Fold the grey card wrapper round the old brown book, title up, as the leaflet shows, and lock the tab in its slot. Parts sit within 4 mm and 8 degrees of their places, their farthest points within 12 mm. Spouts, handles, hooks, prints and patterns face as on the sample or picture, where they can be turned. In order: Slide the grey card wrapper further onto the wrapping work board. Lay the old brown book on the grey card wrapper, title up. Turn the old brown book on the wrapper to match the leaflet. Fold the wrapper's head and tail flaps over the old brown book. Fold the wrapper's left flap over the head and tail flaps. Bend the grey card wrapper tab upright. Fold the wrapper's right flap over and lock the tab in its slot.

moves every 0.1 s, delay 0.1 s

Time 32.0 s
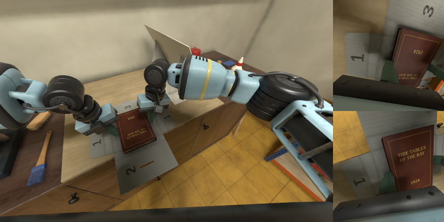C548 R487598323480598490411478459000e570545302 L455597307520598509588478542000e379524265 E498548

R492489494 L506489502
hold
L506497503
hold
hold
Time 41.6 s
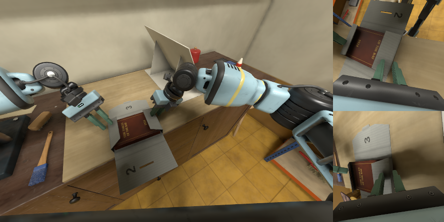C548 R490595330450587504577542549024e590552299 L447592313545587479420529448022e374539262 E498548

L520501516494506512534
L518501514496505510500
L515501512498503507530
L512500511499502504500
L511501510499501502526
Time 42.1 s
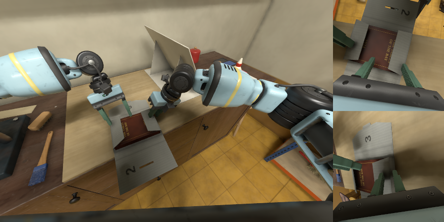C548 R489595329451587505577541549024e588552299 L457592321527591468412509453081e391535280 E498548

L514502510499501502500
L516503510499502503500
L515504508499502504500
L510505505499502504500
L505504502499501502500
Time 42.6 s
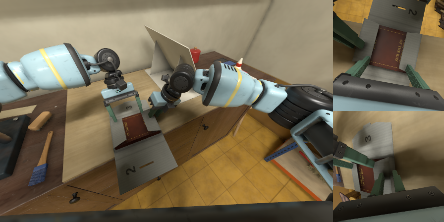C548 R489595329451587505577541549024e588552299 L464593326520591465410502456100e402535287 E498548

L502505501499501501500
L500509500e503501502
L500513500
L500510499
hold
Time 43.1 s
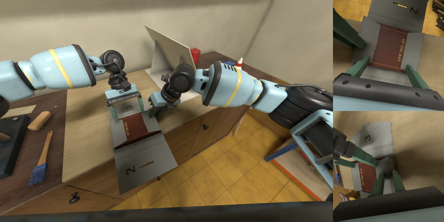C548 R489595329451587505577541549024e588552300 L465595326517591463410500457100e405535289 E498548

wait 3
R499500502
hold
hold
R500501501
hold
hold
R505495504
